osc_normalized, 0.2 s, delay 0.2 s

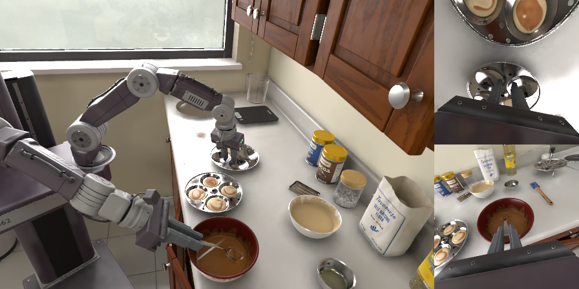R 602 224 96, 49 63 -61, 79 -61 0, 13. L 349 594 26, -10 30 -95, -95 -32 -1, 24. Camera 928 -41 652, -60 58 -55, 67 74 5

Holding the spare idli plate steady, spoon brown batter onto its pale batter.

[0.016, -0.040, 0.027, 0.139, -0.091, 0.077, 1.00, 0.000, 0.000, 0.000, 0.000, 0.000, 0.000, 0.56]
